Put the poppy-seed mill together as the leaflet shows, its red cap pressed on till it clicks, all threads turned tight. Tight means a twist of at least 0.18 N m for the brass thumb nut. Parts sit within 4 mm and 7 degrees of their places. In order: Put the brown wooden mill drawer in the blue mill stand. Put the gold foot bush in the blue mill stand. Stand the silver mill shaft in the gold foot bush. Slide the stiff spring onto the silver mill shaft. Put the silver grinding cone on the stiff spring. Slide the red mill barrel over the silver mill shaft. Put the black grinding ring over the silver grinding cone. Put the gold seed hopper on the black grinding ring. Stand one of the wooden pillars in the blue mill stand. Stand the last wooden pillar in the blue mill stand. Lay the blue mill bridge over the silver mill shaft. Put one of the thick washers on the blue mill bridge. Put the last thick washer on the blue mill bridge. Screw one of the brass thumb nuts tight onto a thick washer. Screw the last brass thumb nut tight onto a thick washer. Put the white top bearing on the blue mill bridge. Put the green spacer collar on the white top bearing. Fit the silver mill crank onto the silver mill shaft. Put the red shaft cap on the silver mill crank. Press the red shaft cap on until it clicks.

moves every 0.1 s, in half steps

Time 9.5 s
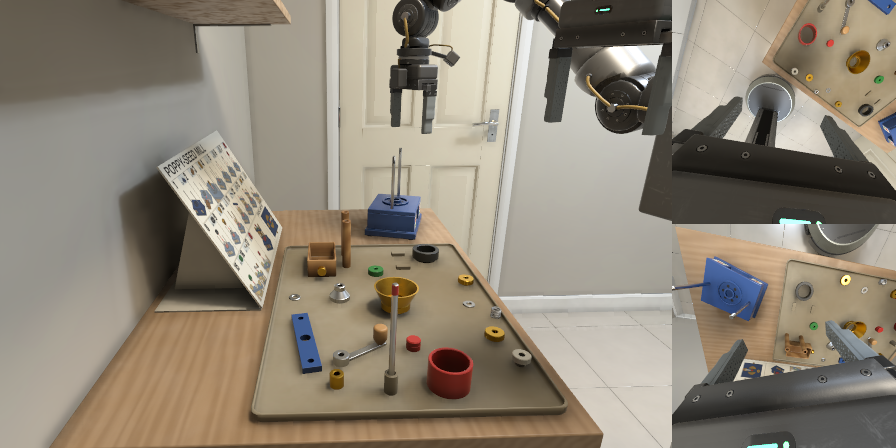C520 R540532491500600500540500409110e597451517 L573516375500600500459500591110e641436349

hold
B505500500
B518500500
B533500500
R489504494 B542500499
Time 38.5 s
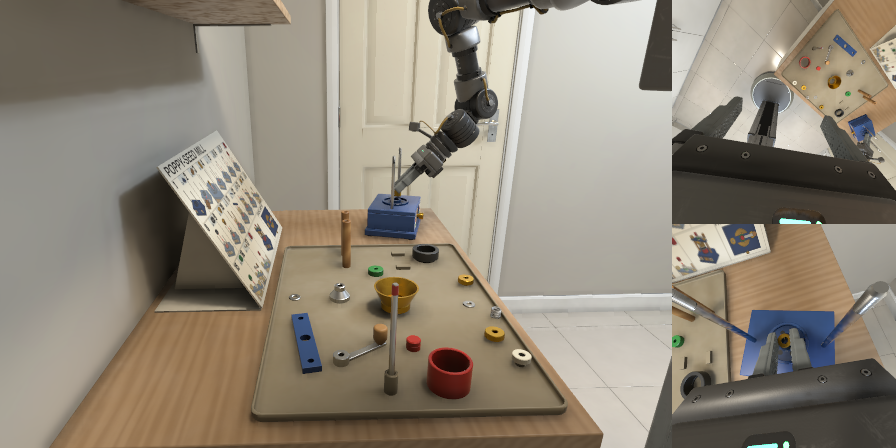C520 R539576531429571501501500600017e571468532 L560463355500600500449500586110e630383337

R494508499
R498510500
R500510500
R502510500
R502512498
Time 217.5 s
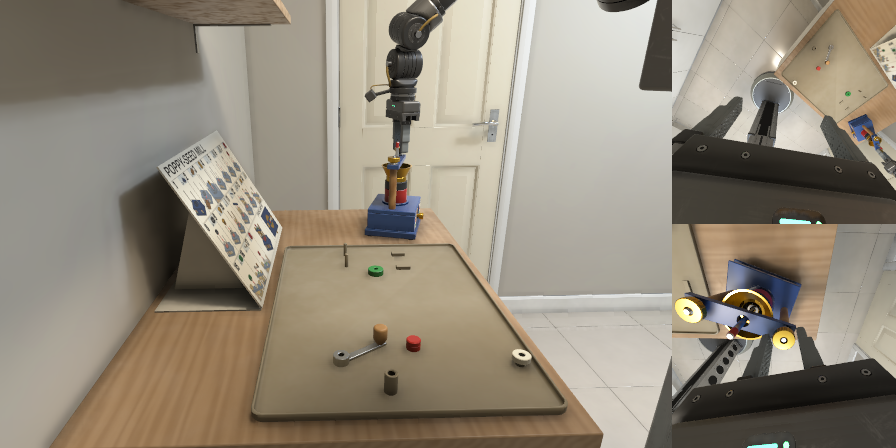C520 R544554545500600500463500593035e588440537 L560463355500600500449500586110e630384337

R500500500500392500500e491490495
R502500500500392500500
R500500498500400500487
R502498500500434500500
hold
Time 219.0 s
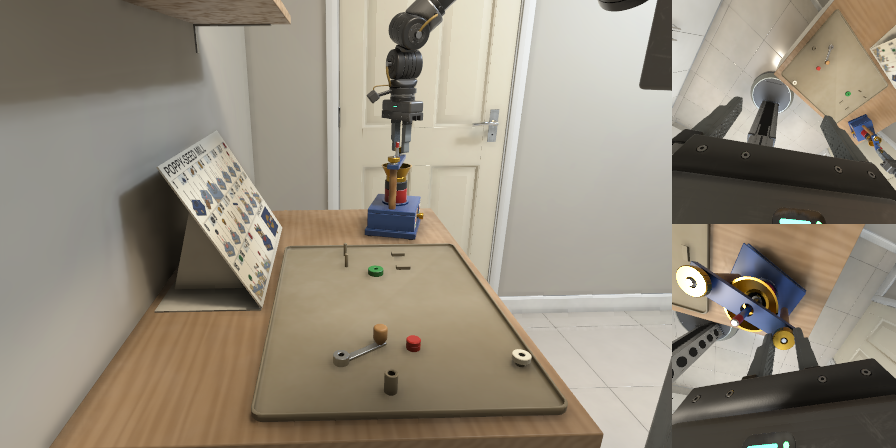C520 R544554545500600500454500589027e588440537 L560463355500600500449500586110e630383337

R500500500500608500500
R500500500500608500500
R500500500500608500500e515518508
R500500500500608500500
R500500500500608500500
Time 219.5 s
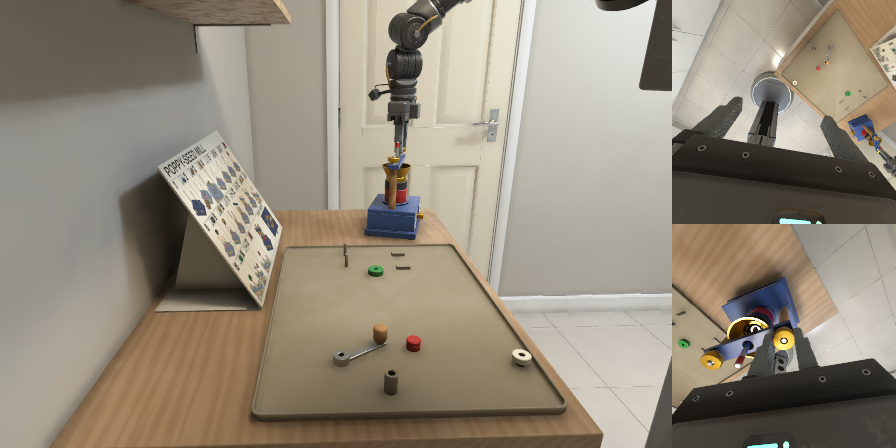C520 R544554545500600500548500588027e591444539 L560463355500600500449500586110e630383337

R500500500500608500500
R500500500500608500500e509516505
R500500500500608500500
R500500500500606500500e511518506
R500500500500606500500
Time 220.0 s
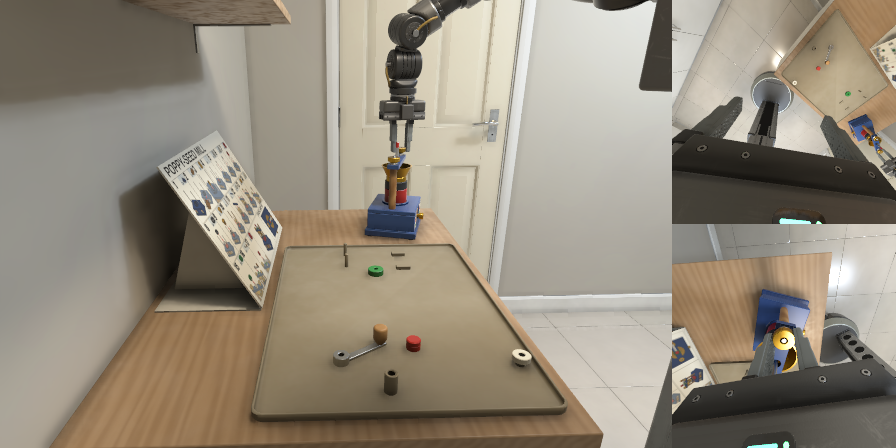C520 R544554545500600500599500510027e594448540 L560463355500600500449500586110e630384337

R500500500500606500500
R500500500500608500500e509520505
R500500500500608500500
R500500500500608500500
R500500500500608500500
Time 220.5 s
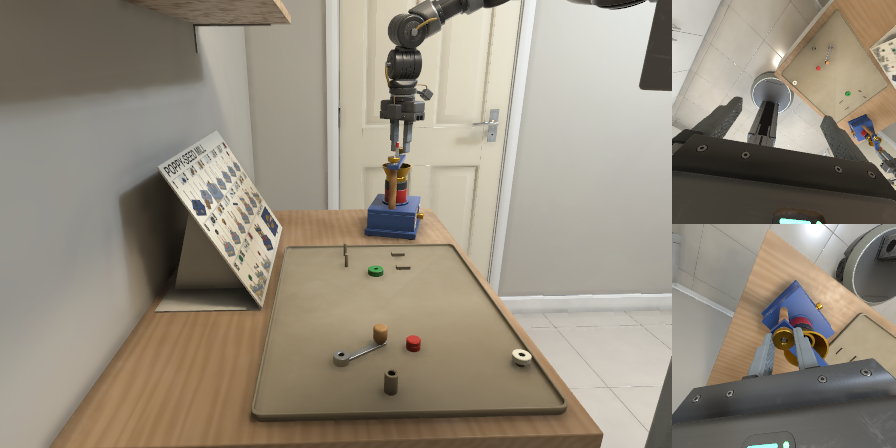C520 R544554545500600500565500424027e596452541 L560463355500600500449500586110e630383337

R500500500500608500500e508518503
R500500500500608500500
R500500500500608500500
R500500500500606500500e506520503
R500500500500608500500
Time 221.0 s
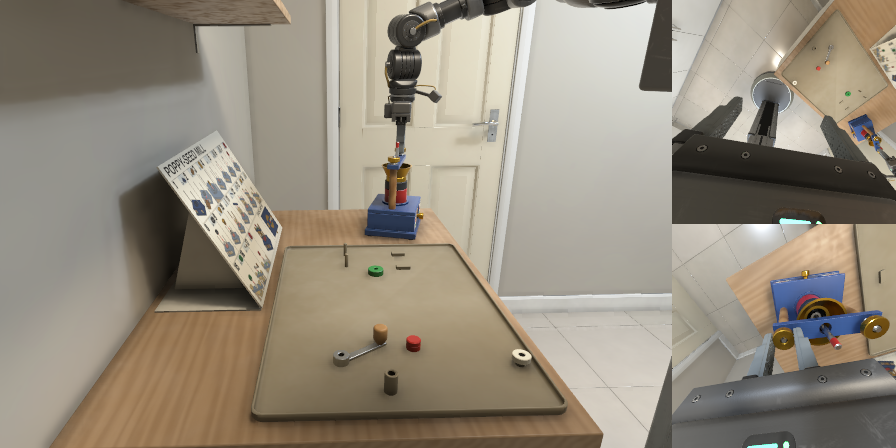C520 R544554545500600500473500404027e598457542 L560463355500600500449500586110e630384337

R500500500500608500500
R500500500500608500500
R500500500500600500500e508520503
R500500500500564500500
hold
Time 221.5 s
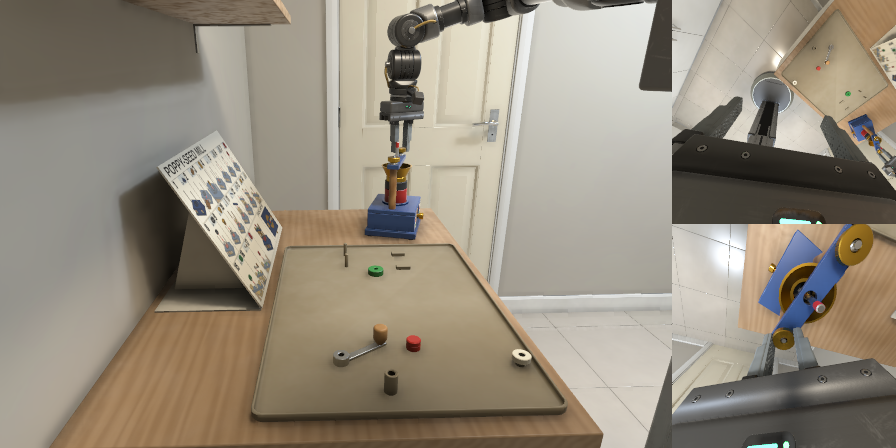C520 R544554545500600500414500450027e599461543 L560463355500600500449500586110e630384337

hold
R500500500500500500500
R500500500500500500510
R500500500500500500508
R500500500500492500500
R500500500500456500500
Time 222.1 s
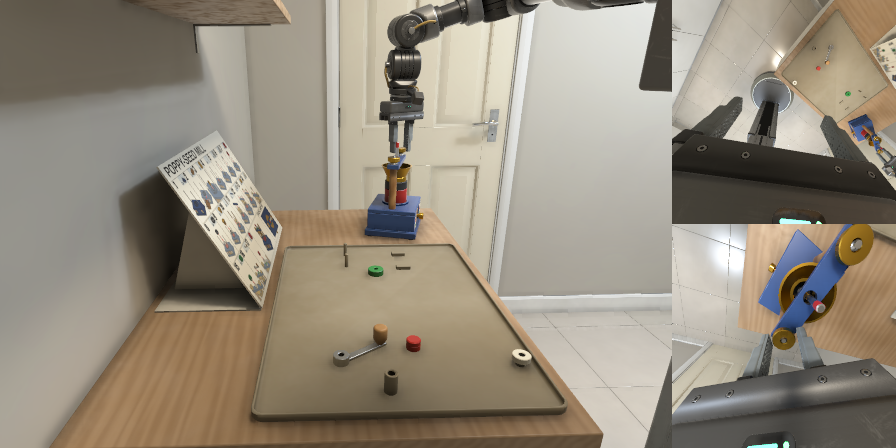C520 R543554545500600500416500445035e599461543 L560463355500600500449500586110e630384337

R500500498500416500500
R500500498500396500500
R500498498500392500500e498486500
R500498498500392500500
R500500500500390500500
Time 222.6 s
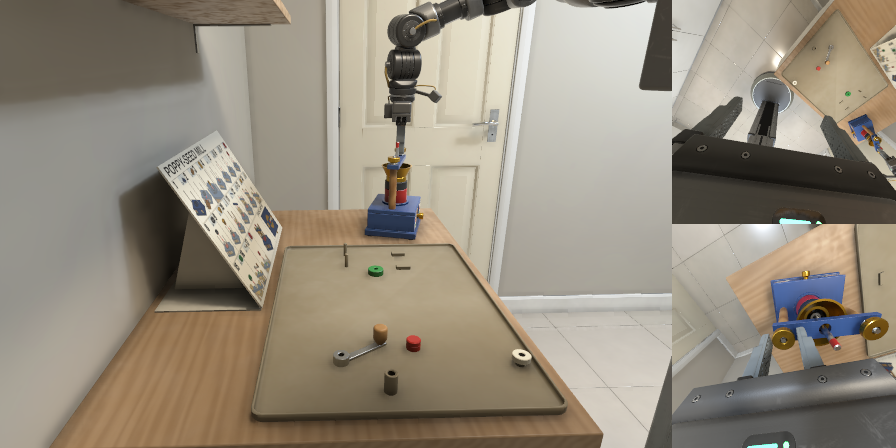C520 R543554545500600500494500400035e598457542 L560463355500600500449500586110e630383337

R502500500500392500500
R500500500500392500500e494484497
R500498500500392500500
R500498498500392500500
R500498498500392500500
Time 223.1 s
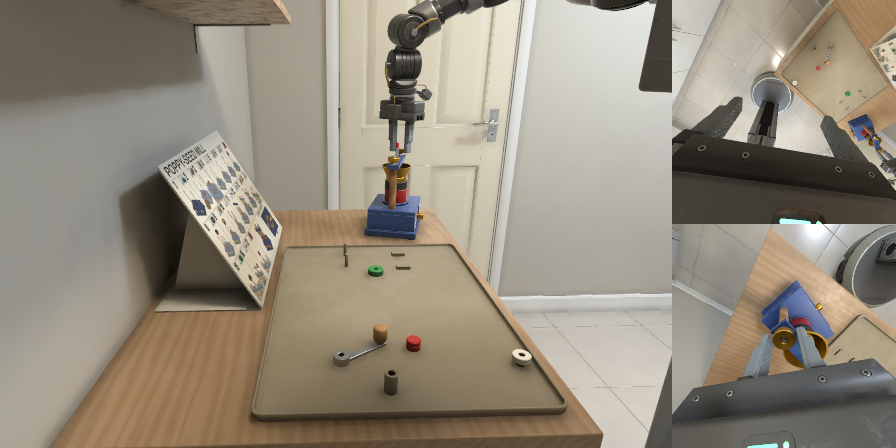C520 R544554545500600500579500439035e596452541 L560463355500600500449500586110e630384337

R502500500500390500500e492486497
R500500500500390500500
R500500500500394500500
R500500498500394500500e494490497
R500500498500392500500
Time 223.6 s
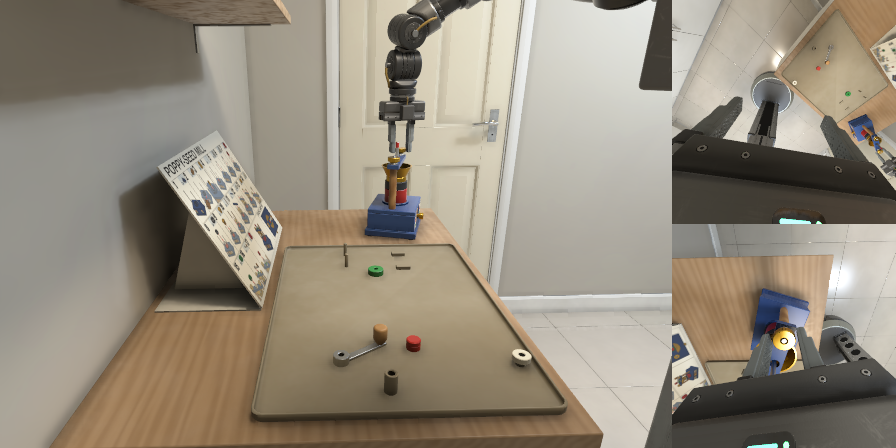C520 R543554545500600500595500533035e593448540 L560463355500600500449500586110e630383337

R500498500500392500500
R502498500500392500500
R502500500500392500500
R500500500498390500500
R500500500498390502500e493488495
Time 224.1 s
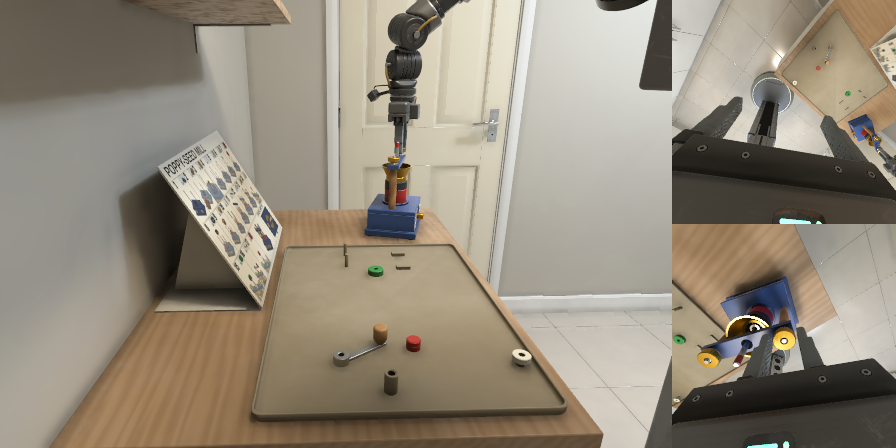C520 R543554545501600500525500597035e590443538 L560463355500600500449500586110e630383337

R500498500500392502500
R500498500500392500500
R500498500500392500500
R500500498500392500500e491488495
R500500498500390502500
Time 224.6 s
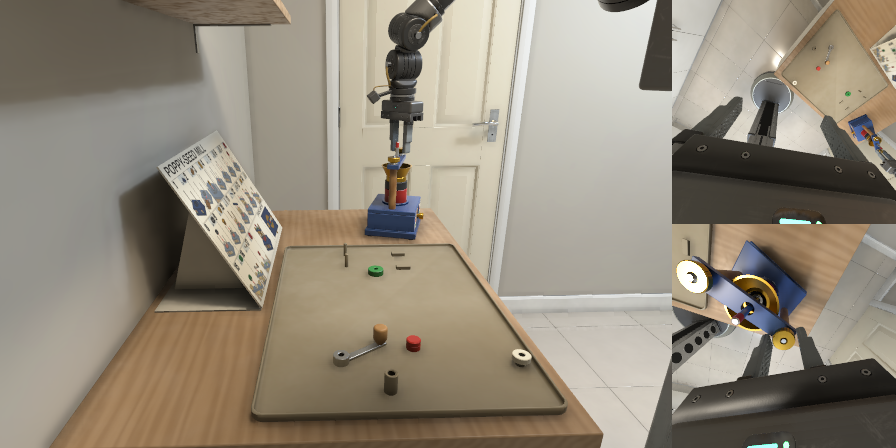C520 R543554545500600500433500575035e587440537 L560463355500600500449500586110e630383337

R502500500500392500500
R502500500500400500487
R500498498500436500500
R500498498500474500500
R500500500500496500500
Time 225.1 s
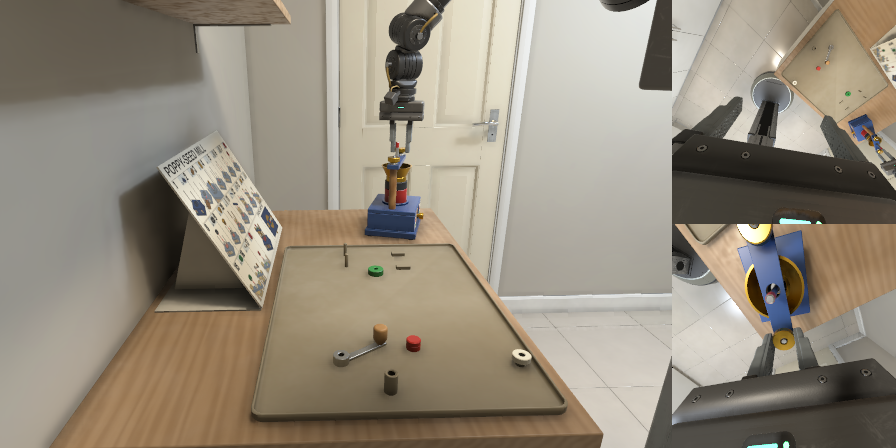C520 R544554545500600500403500525027e585437535 L560463355500600500449500586110e630383337

hold
hold
hold
hold
R500500500500544500490e511508506
R500500500500588500500
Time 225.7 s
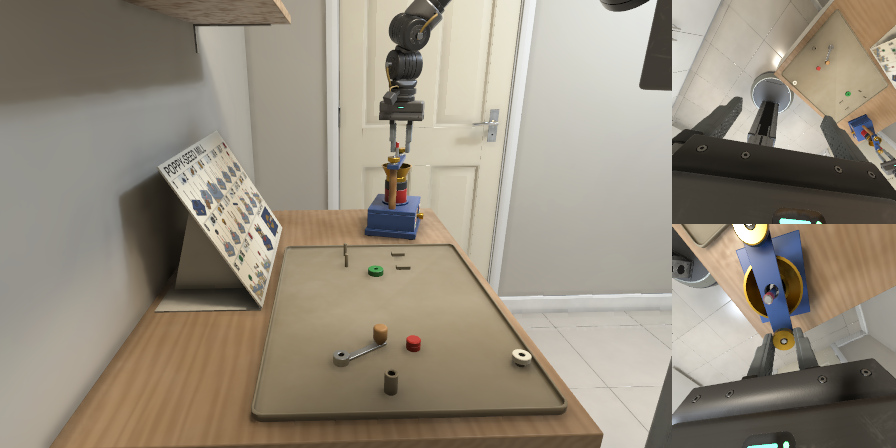C520 R543554545500600500407500536027e585438535 L560463355500600500449500586110e630383337

R500500500500608500500
R502500500500610500500
R502500500500612500500e517518511
R502500500500610500500
R500500500500610500500
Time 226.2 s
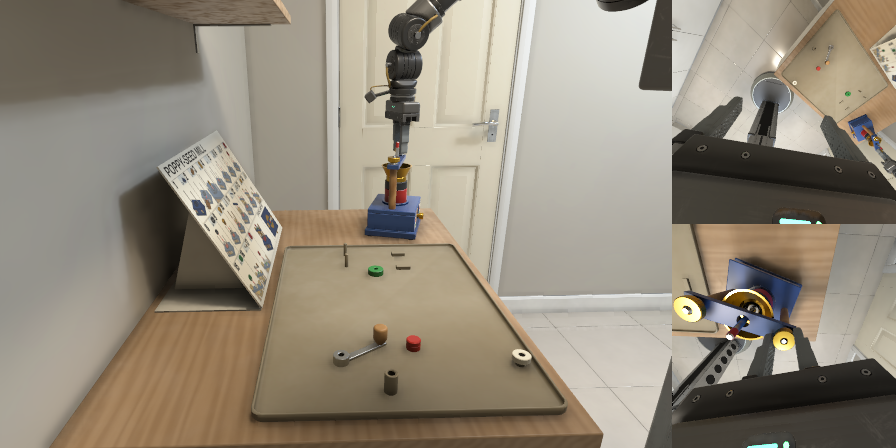C520 R543554545500600500480500598027e589442538 L560463355500600500449500586110e630383337

R502500500500610500500
R502500500500610500500
R502500500500610500500e515520508
R502500500500608500500
R500500500500610500500
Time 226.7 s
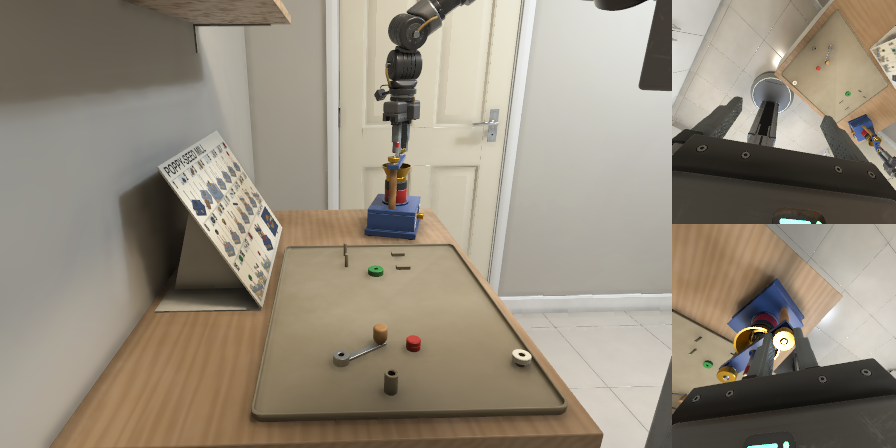C520 R543554545500600500571500571027e592446539 L560463355500600500449500586110e630383337

R500500500500612500500
R500500498500610500500
R500500498500610500500e511520506
R500500498500610500500
R500500500500610500500
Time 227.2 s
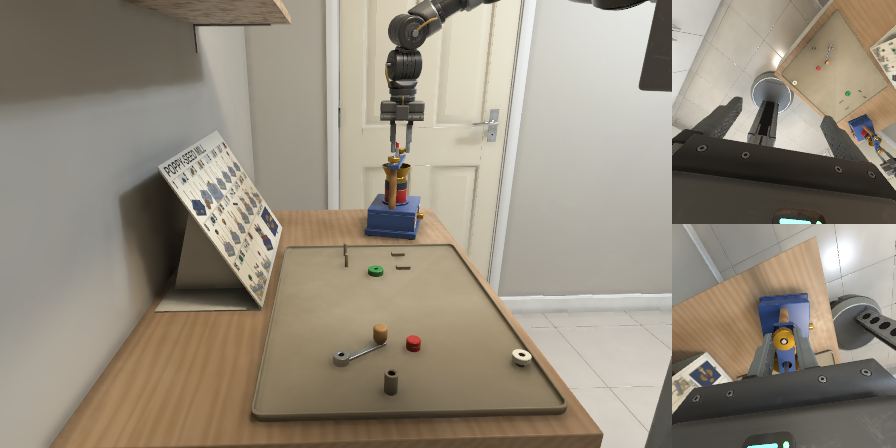C520 R544554545500600500598500478027e595450541 L560463355500600500449500586110e630384337

R500500500500610500500
R500500500500608500500e511522506
R500500500500610500500
R500500500500610500500
R500500500500610500500
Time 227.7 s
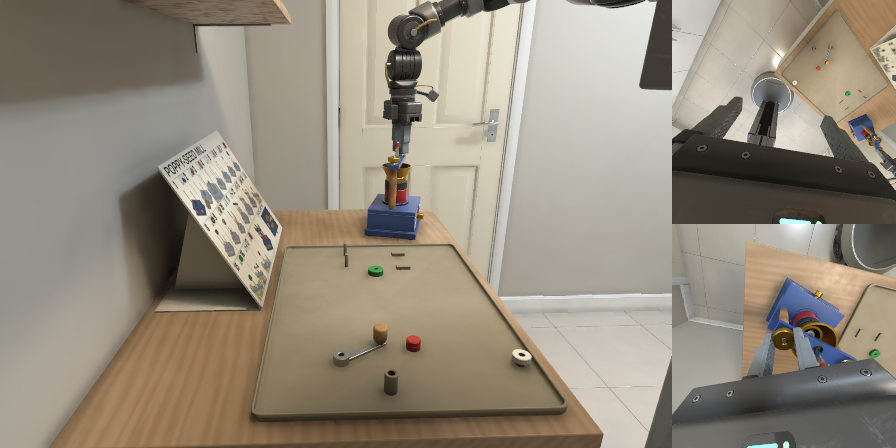C520 R544554545500600500535500406027e597454542 L560463355500600500449500586110e630383337

R500500500500610500500
R500500500500610500500e510524503
R500500500500610500500
R500500500500610500500
R500500500500610500500
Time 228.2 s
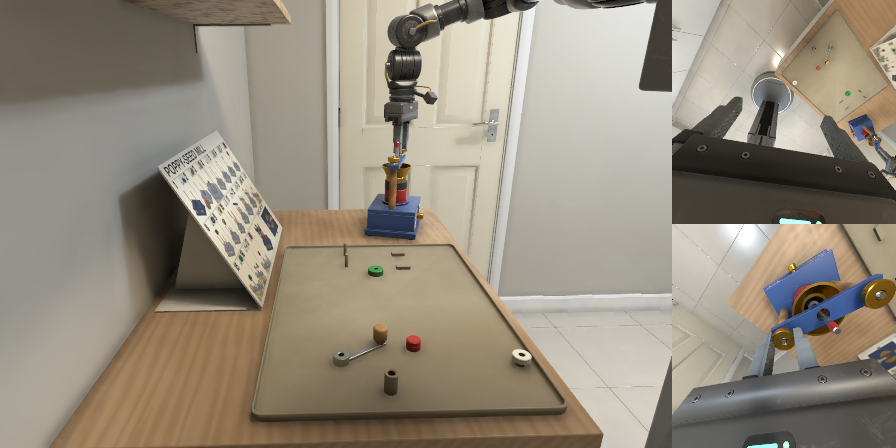C520 R544554545500600500440500420027e599459542 L560463355500600500449500586110e630384337

R500500500500602500500
R500500500500564500500
R500500500500526500500
hold
hold
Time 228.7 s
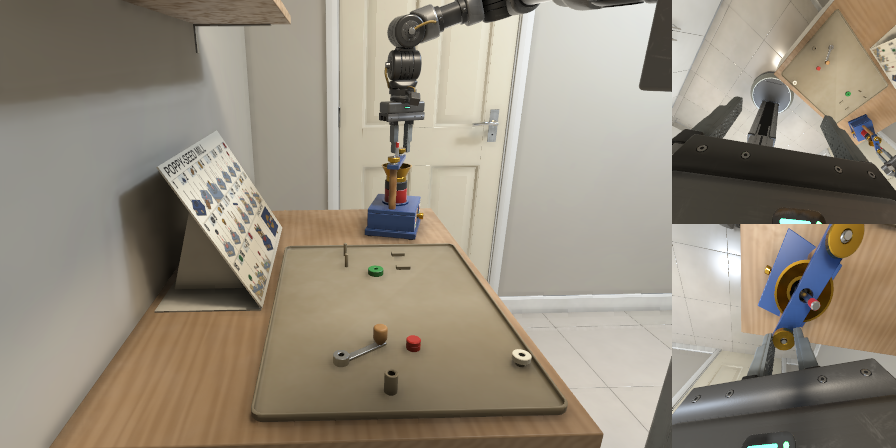C520 R544554545500600500409500458027e599461543 L560463355500600500449500586110e630384337

R500500500500498500510
R500500500500490500508
R500500500500456500500e502500502
R500500500500418500500
R500500500500396500500
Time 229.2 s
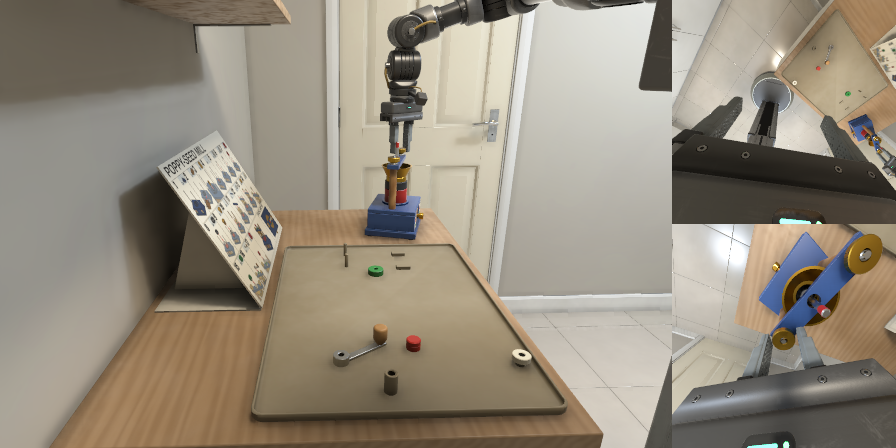C520 R543554545500600500426500432035e599460542 L560463355500600500449500586110e630384337

R500498498500392500500
R500498498500392500500
R500498500500392500500e498486500
R500500500500392500500
R500500500500392500500
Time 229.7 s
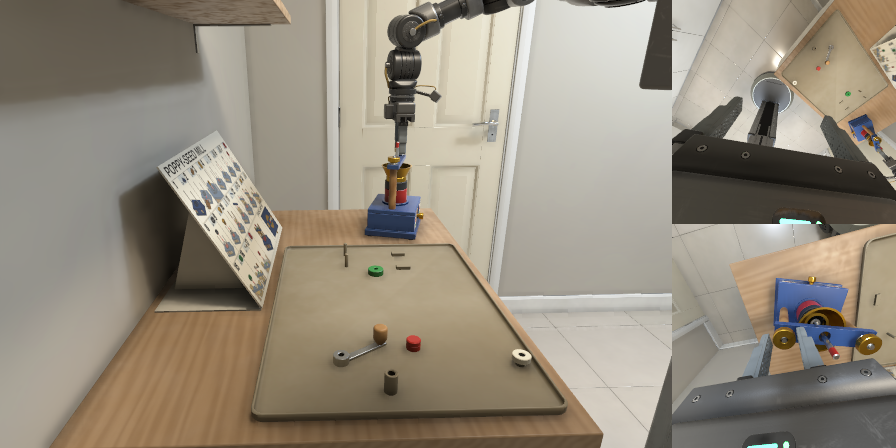C520 R543554545500600500514500401035e597455542 L560463355500600500449500586110e630383337

R502500498500390500500
R500500498500392500500e494486497
R500500498500392500500
R500498500500394500500
R500498500500392500500
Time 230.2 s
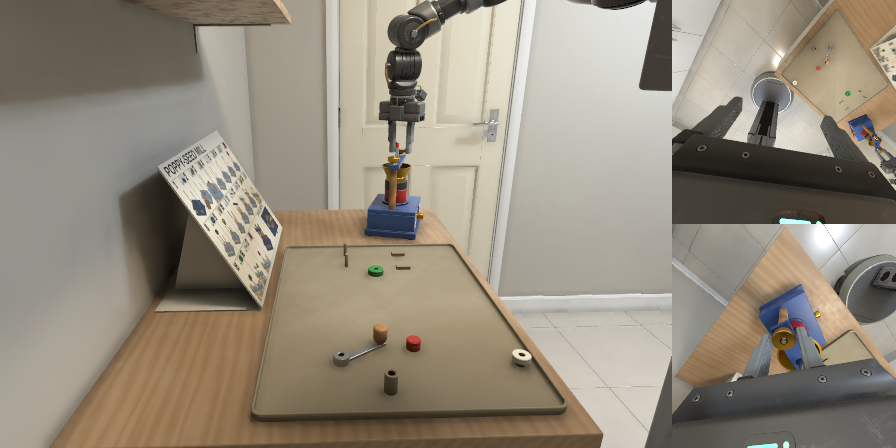C520 R543554545500600500590500457035e595451541 L560463355500600500449500586110e630383337

R502500500500392500500e494488497
R500500500500392500500
R500498500500392502500
R500498498500392500500
R502500500500390500500
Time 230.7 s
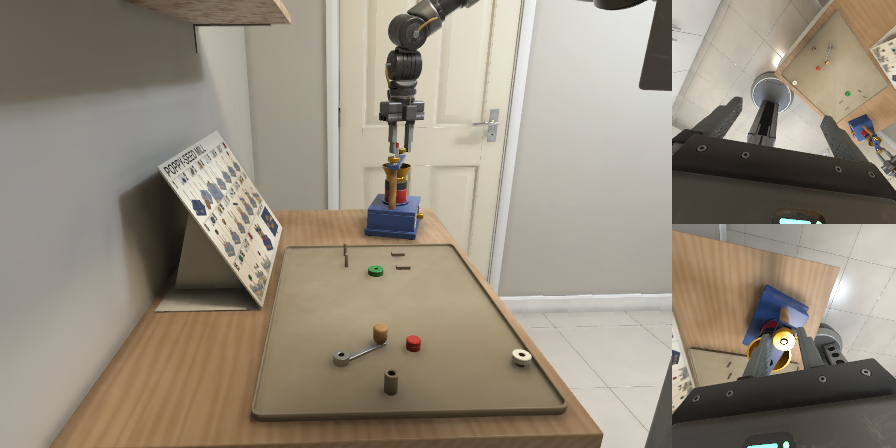C520 R544554545500600500586500551035e592446540 L560463355500600500449500586110e630383337

R500500498500392500500e491486495
R500500500500392500500
R500498500500392500500
R502498500500392500500e491486495
R502500500500392500500
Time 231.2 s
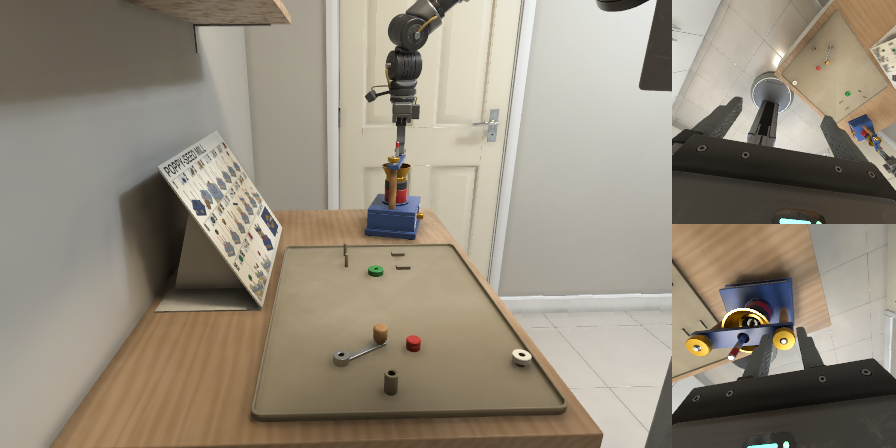C520 R544554545500600500504500600035e589443538 L560463355500600500449500586110e630383337

R500500500500392502500
R500500500500392500500
R500498500500392500500e489486492
R500500498500392500500
R500500498500400500487
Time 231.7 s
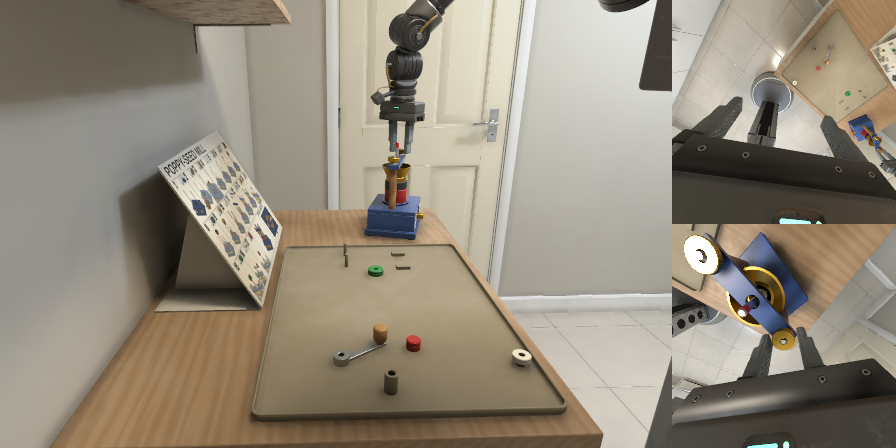C520 R544554545500600500420500560035e586439536 L560463355500600500449500586110e630384337

R500498500500436500500
R500498500498476500500
hold
R500500500500500500500
hold
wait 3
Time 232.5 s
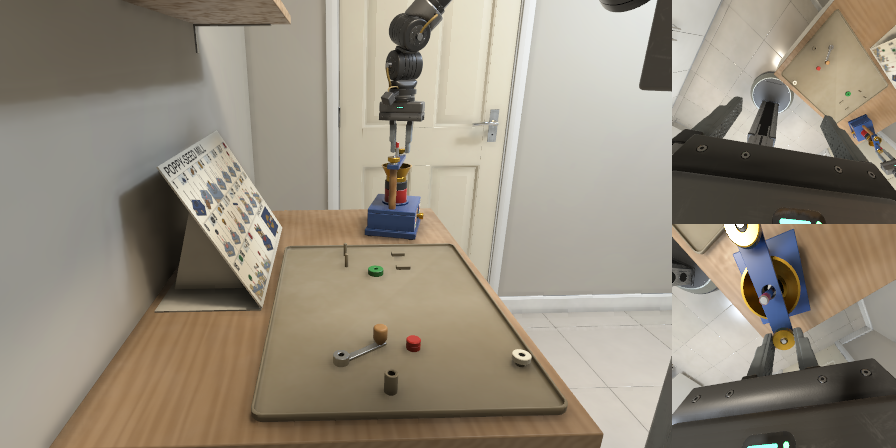C520 R544554545500600500406500534027e585438535 L560463355500600500449500586110e630384337

R500500500500542500490e511512508
R500500500500586500500
R500500500500606500500
R500500500500608500500
R500500500500608500500
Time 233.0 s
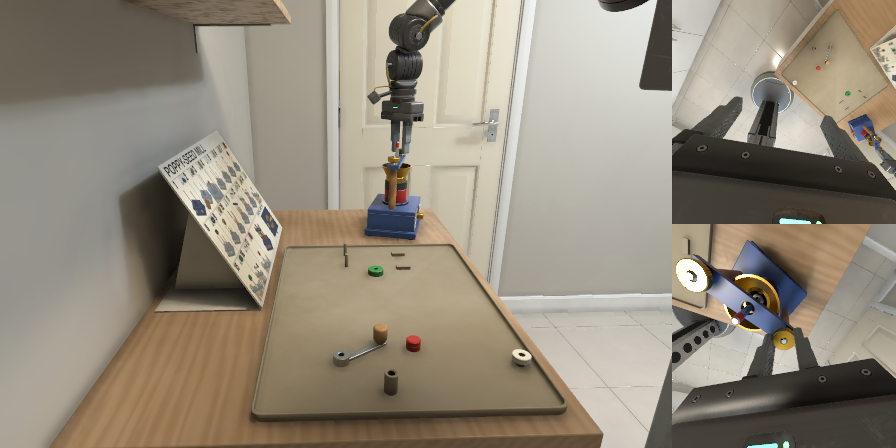C520 R544554545500600500449500586027e588440537 L560463355500600500449500586110e630383337

R500500500500608500500
R500500500500608500500e513518508
R500500500500608500500
R500500500500608500500
R500500500500606500500
